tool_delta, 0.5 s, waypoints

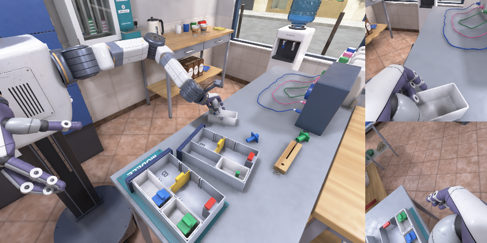R -218 253 223, 79 56 24, 3 36 -93, 96, tips 15 -12 123, 21 106 124, 4 106 125, -13 107 122, -28 104 102. L 183 489 679, 56 81 -17, -30 0 -95, 41, tips 15 -9 124, 15 -85 125, 6 -44 74, -10 -40 66, -21 -39 60. Base. Camera 1424, 0 62 78, 100 1 0

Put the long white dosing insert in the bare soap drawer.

R500500500 L500500500500500500495t500498500i500505500m500500500r500500500l500500500 B500500500
